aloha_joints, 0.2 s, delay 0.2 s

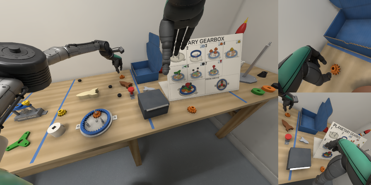R joints 134 24 -80 105 -96 98 -100, 472 20 276, 0 0 -100, 100 0 0, 96, tips 15 -12 123, 21 106 124, 4 106 125, -13 107 122, -28 104 102. L joints -60 146 56 45 112 -45 7, 769 340 69, 0 1 -100, -100 2 0, 15, tips 15 -26 124, 15 -68 126, 6 -44 74, -10 -40 66, -21 -39 60. Torso joints 142. Base. Camera 205 24 385, 72 23 -66, 25 -97 -7
[-1.040, 2.556, 0.980, 0.787, 1.961, -0.788, 0.119, 0.16, 0.015, -0.026, 0.124, 0.015, -0.068, 0.126, 0.006, -0.044, 0.074, -0.010, -0.040, 0.066, -0.021, -0.039, 0.060, 2.339, 0.410, -1.396, 1.830, -1.669, 1.717, -1.740, 1.00, 0.015, -0.012, 0.123, 0.021, 0.106, 0.124, 0.004, 0.106, 0.125, -0.013, 0.107, 0.122, -0.028, 0.104, 0.102, 0.142, 0.000, 0.000, 0.000]

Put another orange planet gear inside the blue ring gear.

[-1.129, 2.562, 1.119, 0.785, 1.724, -0.811, 0.328, 0.20, 0.015, -0.023, 0.124, 0.015, -0.071, 0.126, 0.006, -0.044, 0.073, -0.010, -0.040, 0.065, -0.021, -0.039, 0.060, 2.337, 0.410, -1.397, 1.831, -1.670, 1.716, -1.739, 1.00, 0.015, -0.012, 0.123, 0.021, 0.106, 0.124, 0.004, 0.106, 0.125, -0.013, 0.107, 0.122, -0.028, 0.104, 0.102, 0.142, 0.000, 0.000, 0.000]
